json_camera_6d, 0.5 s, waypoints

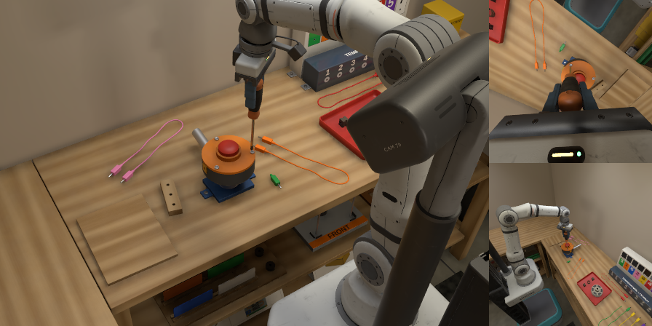R 20 -140 1265, -3 70 72, -37 66 -66, 31. Base. Camera 1920, 2 -71 -71
{"arm": {"position": [0.020, -0.140, 1.265], "rotation": [0.929, 0.282, -0.240, -0.369, 0.658, -0.656], "gripper": 0.031}, "base": [0.000, 0.000, 0.000]}

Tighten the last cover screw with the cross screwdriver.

{"arm": {"position": [0.021, -0.140, 1.264], "rotation": [0.706, -0.491, 0.511, 0.708, 0.515, -0.483], "gripper": 0.022}, "base": [0.000, 0.000, 0.000]}
